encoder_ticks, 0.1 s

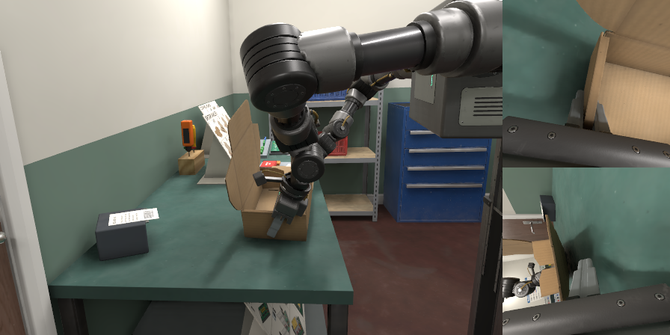R joints 63 64 -116 105 12 14 -47, 470 -251 47, 41 81 -42, 1 -47 -88, 0. L joints 86 26 -124 118 -43 -43 -8, 482 141 28, 42 -20 -89, 0 -98 22, 9. Torso joints 808. Base. Camera 328 951 396, 24 -94 -24, -97 -23 -4
2767,2778,726,3248,2187,2205,1513,0,3031,2347,640,3394,1563,1564,1953,9,808,0,0,2048

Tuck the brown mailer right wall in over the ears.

2756,2756,733,3262,2191,2169,1509,0,3043,2297,624,3381,1506,1558,2017,0,810,0,0,2048
